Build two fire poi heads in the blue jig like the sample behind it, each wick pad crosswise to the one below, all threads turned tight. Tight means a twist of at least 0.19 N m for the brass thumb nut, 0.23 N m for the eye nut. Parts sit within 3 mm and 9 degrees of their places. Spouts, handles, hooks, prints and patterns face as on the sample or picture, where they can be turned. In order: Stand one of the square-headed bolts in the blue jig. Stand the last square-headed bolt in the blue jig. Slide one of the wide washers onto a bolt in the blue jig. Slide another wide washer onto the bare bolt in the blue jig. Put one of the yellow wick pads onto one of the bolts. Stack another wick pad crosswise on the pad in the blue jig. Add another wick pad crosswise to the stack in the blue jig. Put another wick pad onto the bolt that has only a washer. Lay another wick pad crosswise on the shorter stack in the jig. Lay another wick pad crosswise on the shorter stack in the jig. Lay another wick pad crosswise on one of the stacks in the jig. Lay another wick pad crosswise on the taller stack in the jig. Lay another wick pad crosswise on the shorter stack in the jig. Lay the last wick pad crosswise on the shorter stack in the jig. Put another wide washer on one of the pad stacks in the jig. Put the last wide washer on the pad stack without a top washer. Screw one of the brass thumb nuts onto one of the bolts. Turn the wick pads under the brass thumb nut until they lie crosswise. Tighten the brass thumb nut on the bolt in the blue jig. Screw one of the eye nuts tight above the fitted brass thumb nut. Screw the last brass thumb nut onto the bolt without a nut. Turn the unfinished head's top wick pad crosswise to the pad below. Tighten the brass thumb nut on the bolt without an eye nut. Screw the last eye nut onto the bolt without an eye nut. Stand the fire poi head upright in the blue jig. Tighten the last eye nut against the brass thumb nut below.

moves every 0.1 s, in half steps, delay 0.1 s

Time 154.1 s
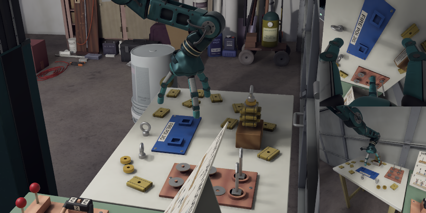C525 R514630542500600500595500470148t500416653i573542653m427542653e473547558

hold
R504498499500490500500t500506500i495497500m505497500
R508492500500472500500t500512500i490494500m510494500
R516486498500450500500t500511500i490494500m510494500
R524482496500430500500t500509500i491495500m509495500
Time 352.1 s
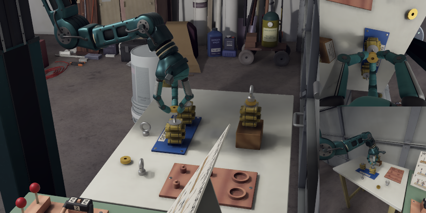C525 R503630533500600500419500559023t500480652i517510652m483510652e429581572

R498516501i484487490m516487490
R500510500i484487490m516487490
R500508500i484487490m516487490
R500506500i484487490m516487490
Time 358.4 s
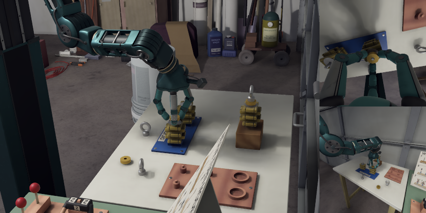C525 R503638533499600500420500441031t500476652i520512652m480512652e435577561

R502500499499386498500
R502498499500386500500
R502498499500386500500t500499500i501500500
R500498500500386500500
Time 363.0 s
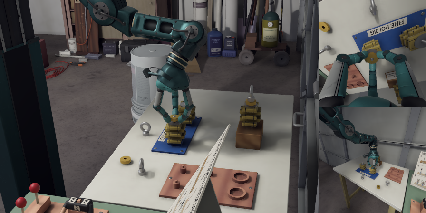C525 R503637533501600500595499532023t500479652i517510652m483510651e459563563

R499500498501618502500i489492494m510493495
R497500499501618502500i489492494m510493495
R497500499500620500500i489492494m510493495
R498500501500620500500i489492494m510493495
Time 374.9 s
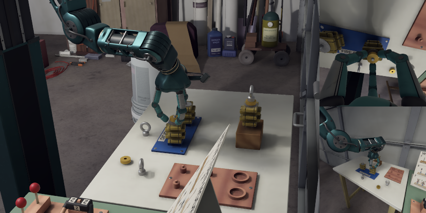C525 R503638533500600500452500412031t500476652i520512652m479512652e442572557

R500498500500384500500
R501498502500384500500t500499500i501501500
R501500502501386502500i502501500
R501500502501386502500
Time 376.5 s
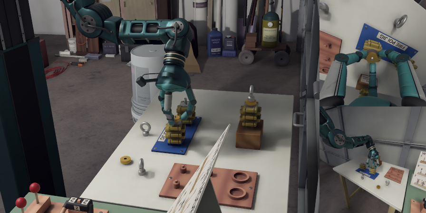C525 R503638534500600501516499599034t500475652i522513652m478513652e442576571

R497500499499386498500
R499500498499398498500
R499500498499418498500
R499500498499448498500
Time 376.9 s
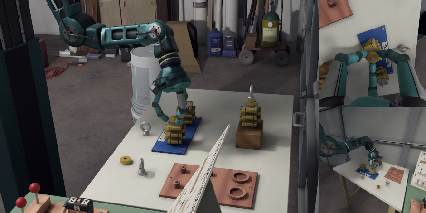C525 R503638534500600501449499586034t500475652i522513652m478513652e433580572

R500500500500478500500
hold
R500500500
hold
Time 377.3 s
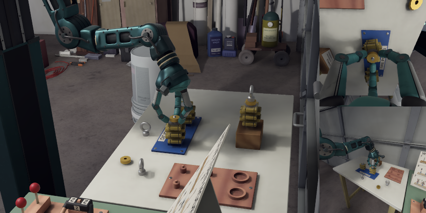C525 R503637534500600501430500571034t500475652i522513652m478513652e430581572

hold
Rt500504500i497498500m503498500
Rt500505500i496498500m504498500
Rt500505500i496498500m504498500
Rt500505500i496498500m504498500
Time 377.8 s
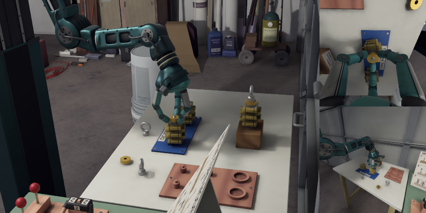C525 R503638533500600501430500572028t500478653i519511652m481511652e430581572

Rt500500499i500500499m504497500
Rt500503498i496498498m504498498
Rt500508496i491495495m508495495
Rt500510496i488493495m510494494
R500500500498508501500t500508497i490494496m508495496
R499500498498532501500
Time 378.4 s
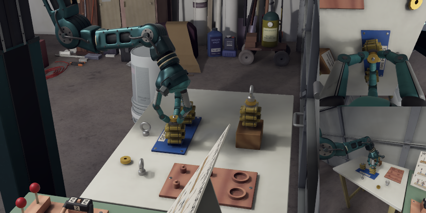C525 R503638533500600501431500572024t500480652i518511652m483510652e430581572

R499500498500560500500
R500500500500588500500
R501500502500604500500
R503500501500610500500t500509496i488493494m510494495
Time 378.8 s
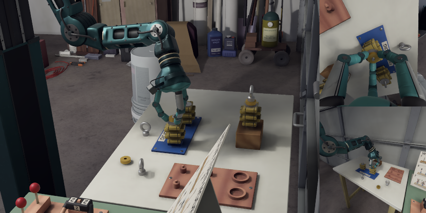C525 R503638533500600500473500596024t500480652i518511652m483510652e435579572

R502500499500612500500t500510496i487492493m511494494
R500500500501614502500t500511496i486491493m512493494
R500500500501612502500
R500500500500612500500
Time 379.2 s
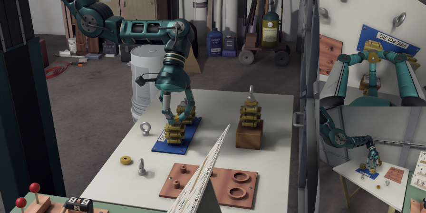C525 R503638533500600500560500580023t500481652i518510652m483510652e452570568

R500500500500612500500i486491493
R500500500500612500500
R500500500501612502500
R500500500501612502500
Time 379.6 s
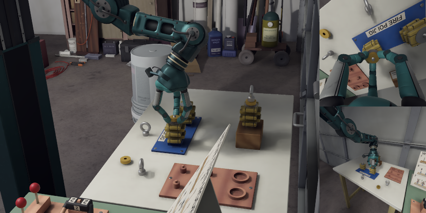C525 R503638533500600500598500520023t500481652i518510652m483510652e461561562

R499500498500612500500
R499500498500612500500
R497500499502612499500
R499500498502612499500
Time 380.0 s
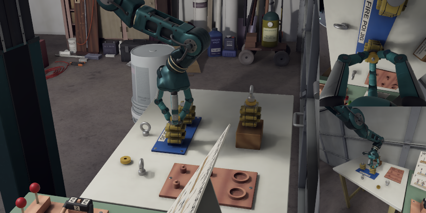C525 R503638533500600499575500434023t500481652i518510652m483510652e465551551

R498500501500612500500
R500500500499612498500
R498500501499612498500
R498500501500612500500
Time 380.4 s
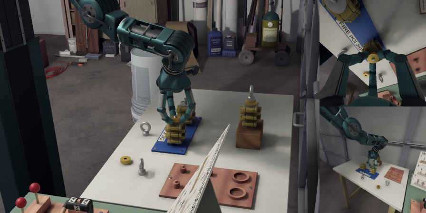C525 R503638533500600499503499400023t500481652i518510652m483510652e451565552

R498500501502612499500
R498500501502612499500
R498500501500612500500
R498500501498612501500
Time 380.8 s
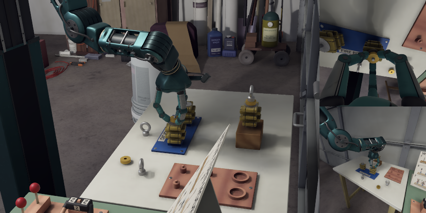C525 R503638533500600500437500422023t500481652i518510652m483510652e441573557

R498500501497612499500i486491492m512494494
R498500501499612498500i486491492m512494494
R499500503499606498500i486491492m512494494
R501500502500590500500i486491493m512494494
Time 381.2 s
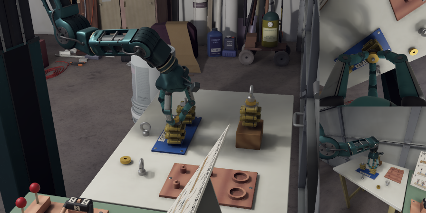C525 R503638533500600500400500493023t500481652i518510652m483510652e431580566

R501500502500568500500i487491493m512494494
R500500500499536498500i487491493m512494494
Ri487490493m512494494
Ri487490493m512495495
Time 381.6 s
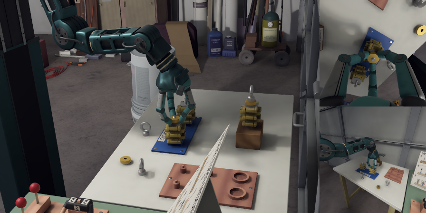C525 R503638533501600500405501532023t500481652i518510652m483510652e428581571

R500500500501500502500i487490493m512495495
Ri487490493m512495495
Ri487490493m512495494
Ri487490493m512495494
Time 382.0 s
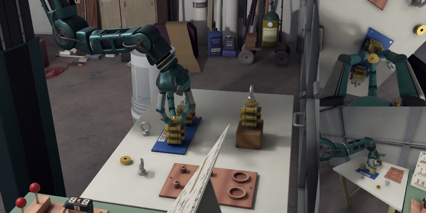C525 R503638533500600500405500532023t500481652i518510652m483510652e428581570

Rt500505498i493495497m506497498
R498500501500498500500t500501500i499500500m500500501
R498500501500494500500t500499500i501500500m499501500
R498500501500486500500t500498500i501501500
R499500498500464500500t500498499i502501499m498501499
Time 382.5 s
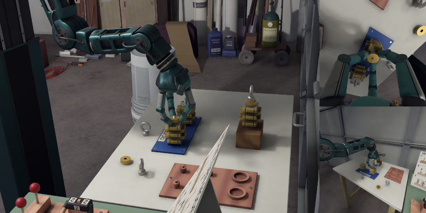C525 R503638533500600500404500529027t500479653i520511653m482510653e428581570

R500500500501428502500t500498500i502501500m498501500
R500500500501402502500t500498500i502501500m497502500
R501498497500390500500i501500500m498501500
R501500497499386498500
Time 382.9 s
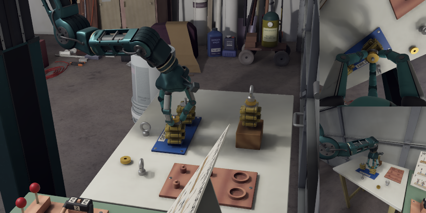C525 R503638533499600500403499475032t500476653i521512652m479512652e431580567

R502500499502384499500t500499500
R502498499502382499500
R501498497500384500500t500499500
R502500499500384500500m499500500
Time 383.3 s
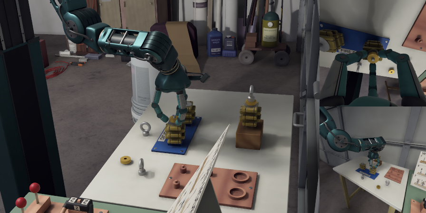C525 R503638533500600500455500411033t500475653i521512652m479512652e440573557

R503500501501384502500
R503498501501384502500
R501498502500384500500
R501498502500384500500
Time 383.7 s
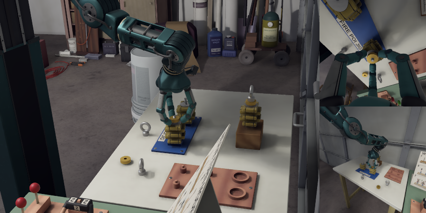C525 R503638533500600499537499407033t500475653i521512652m478513652e455561551

R499498503501384502500
R499498503501384502500
R500500500500382500500i501500501
R500500500500384500500
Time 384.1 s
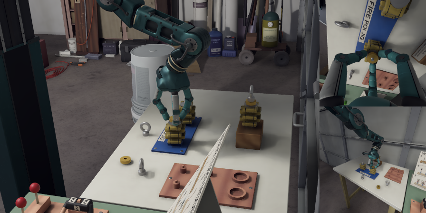C525 R503638533500600500594500466033t500475653i521512652m478513652e466550552

R499500503498384501500i501500500
R499500503498384501500
R498502501498384501500
R498500501500384500500
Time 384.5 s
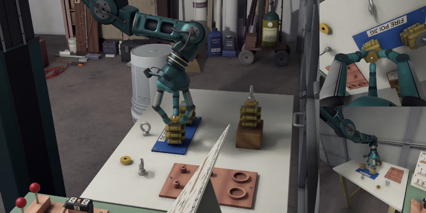C525 R504638533500600500587500549034t500475653i522513652m478513652e460561562

R498500501500384500500
R498500501500384500500
R496500500498384501500
R496500500500384500500
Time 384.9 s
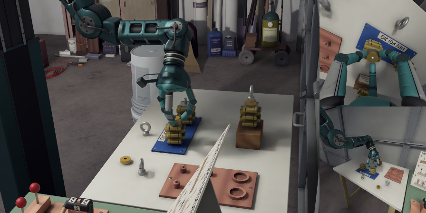C525 R503638533500600501521499598034t500475653i522513652m478513652e447573570

R498500501500384500500
R500500500499390498500
R499500498499408498500
R501500497499434498500
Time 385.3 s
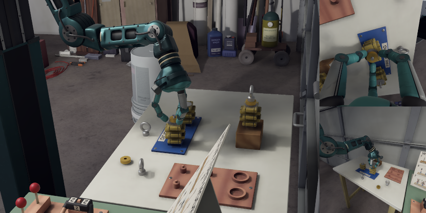C525 R503638534500600500443500582034t500475653i522513652m478513652e433580572

R501500497500466500500
R499500498500490500500
hold
hold
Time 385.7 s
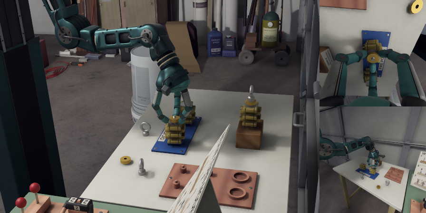C525 R503637533500600500427500568034t500475653i522513652m478513652e430581572

hold
hold
R498502501
hold
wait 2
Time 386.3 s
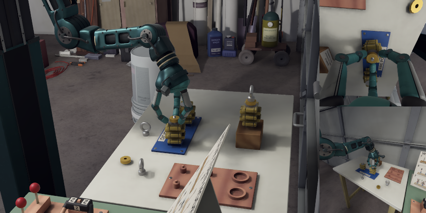C525 R503638533500600500427500568034t500475653i522513652m478513652e430581572

Rt500505500i497498500m503498500
Ri496498500
Rt500506500i496498500m504498500
Rt500500499i496498500m504498500
Ri499500500m504498500
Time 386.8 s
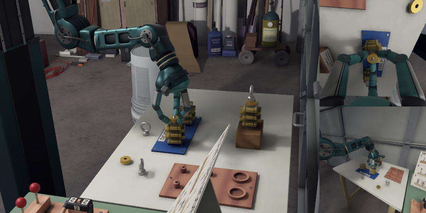C525 R503638533500600500427500568027t500479653i519511653m481511652e430581572

Rt500505498i496498498m503498498
Rt500510497i492495496m507496496
Rt500511497i491494496m508495496
R500500500500510500500t500509497i491494496m508495496
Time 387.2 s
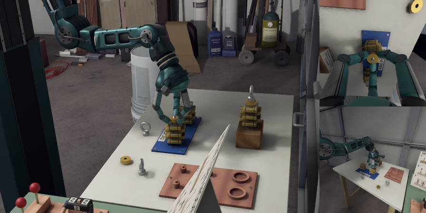C525 R503638533500600500427500568025t500480652i518511652m482510652e430581572

R501500502500536500500
R501500502500564500500m508495496
R501500502500590500500
R501500502500606500500
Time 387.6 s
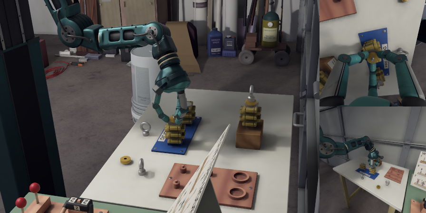C525 R503638533500600500453500588024t500480653i518510652m482510652e432580573

R503500501500612500500t500510496i489493495m510494495
R503500501500614500500t500511495i488492494m511493494
R503500501500614500500t500512495m512492494
R502500499500614500500i488492494
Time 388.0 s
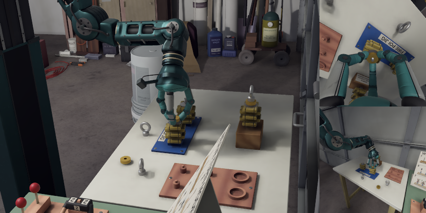C525 R503638534500600500532500595024t500480652i518510652m483510652e444575571

R502500499501612502500m512492494
R500500500501612502500m511493494
R500500500500612500500
R499500498500614500500
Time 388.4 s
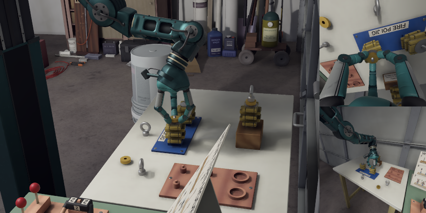C525 R503638534500600500591500541023t500480652i518510652m483510652e459563564

R499500498502614499500
R499500498502614499500
R499500498500612500500
R498500501500612500500
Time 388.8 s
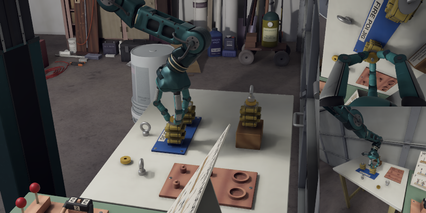C525 R503638533500600500592500460023t500480652i518510652m483510652e467551554

R500500500500614500500i488492493m511492494
R498500501502612499500i488492493m511492494
R498500501502612499500i488492493m511492494
R498500501500612500500i488492494m511492494
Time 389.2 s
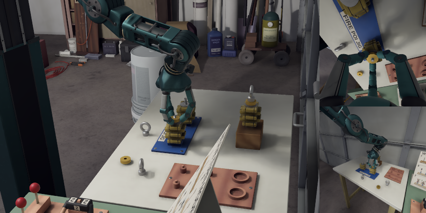C525 R503638533500600500533500406023t500480652i517510652m483510652e458558550

R498500501500614500500i488492494m511492494
R498500501499612498500i489492494m511492494
R498500501499612498500i489492494m511492494
R498500501500614500500i489491494m511492494
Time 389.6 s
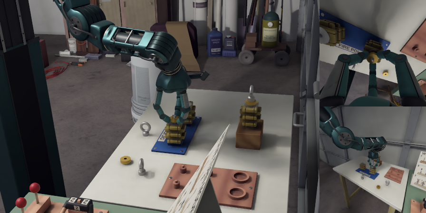C525 R503638533500600500454500411023t500480653i517510652m483510652e444571555

R498500501500614500500i489491494m511492494
R498500501500612500500i489491494m511492494
R498500501500612500500i489491494m511492494
R498500501498606501500i489491494m511492494
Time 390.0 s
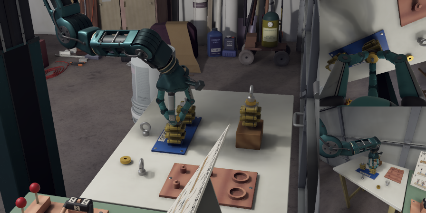C525 R503638533500600501403500474023t500480653i517510652m483510652e433578564

R500500500497590499500i489491494m511492494
R501500502497564499500i489491494m511491494
R501500502498532501500i489491494m511491494
R500500500i489491494m511491494
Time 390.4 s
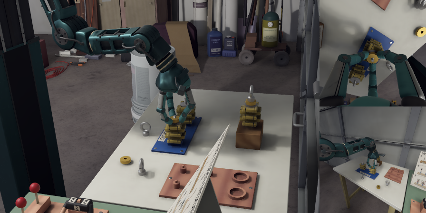C525 R503638534501600500405501532023t500480653i517510652m483510652e428581571

R499500498500502500500i489491494m511491494
Ri489491494m511491494
Ri489491494m511491494
Rt500507497i493494497m506495497
R499498503501498502500t500501500i499499500m501499500
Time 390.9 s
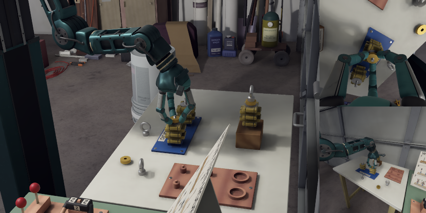C525 R503638533501600500405501533023t500480653i517510652m483510652e428581571

R498500501501494502500t500499500i501500500m499500500
R500500500500488500500t500499500i501501500m499501500
R500500500500470500500t500498499i501501499m498501499
R500500500500436500500t500498500i502501500m498501500
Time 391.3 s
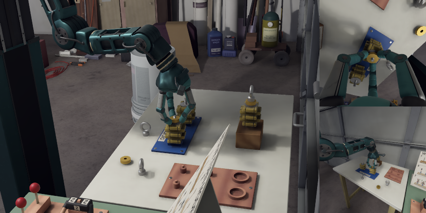C525 R503638533500600500404500528027t500478653i519511652m481511652e428581570

R500500500500408500500t500497500i502501500m498501500
R501500497500392500500t500498500
R501500497500386500500
R502498499500384500500
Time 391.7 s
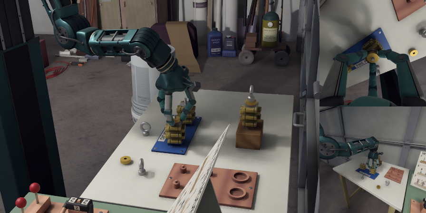C525 R503638534499600500405499470032t500475653i521512652m479512652e432579565

R502498499500384500500m499501500
R502498499502386499500i501500500
R502498499503386501500
R500500500500384500500
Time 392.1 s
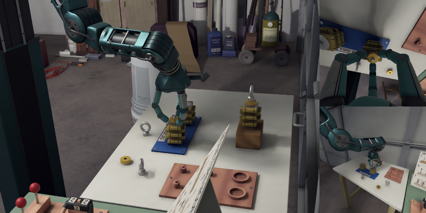C525 R503638533500600499459500409033t500475653i521512652m478512652e443571556

R500500500500384500500
R501500502500386500500
R503498501501386502500
R501498502501386502500
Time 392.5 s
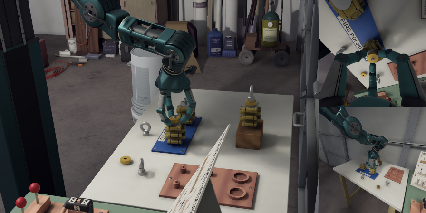C525 R503638533501600500550499414034t500475653i522513652m478513652e461555550

R499498503500384500500
R497500504500384500500
R499500503498384501500
R500498500498386501500
